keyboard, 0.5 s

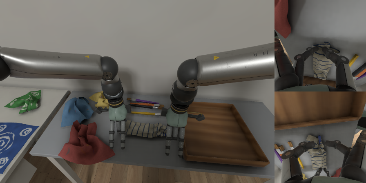R 147 505 323, 0 100 0, -13 0 -99, 24, tips 0 -22 129, 23 103 129, 0 20 130, -23 101 130. L -66 531 354, 12 98 -14, 12 12 99, 7, tips 0 14 145, 23 -102 129, 0 -11 147, -23 -102 130. Base. Camera 552, 0 65 76, 100 0 0

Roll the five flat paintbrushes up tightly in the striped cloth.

R> a7 f35 w3 L> z2
